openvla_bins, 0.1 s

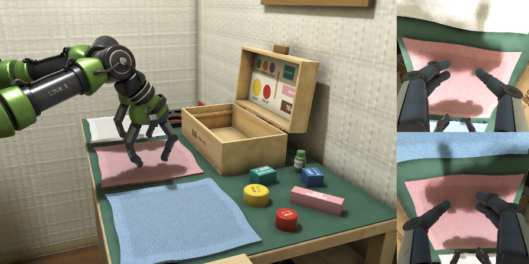R -112 60 868, 1 94 34, -94 12 -32, 45, tips 0 -32 145, 12 30 147, -12 30 147. L -169 5 1016, 1 94 34, 94 -12 32, 45, tips 0 32 145, 12 -30 147, -12 -30 147. Base. Camera 397, 0 -94 -34

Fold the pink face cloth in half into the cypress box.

128 132 129 128 128 128 92 128 128 128 128 128 128 128 128 128 128 132 129 128 128 128 91 128 128 128 128 128 128 128 128 128 128 128 128
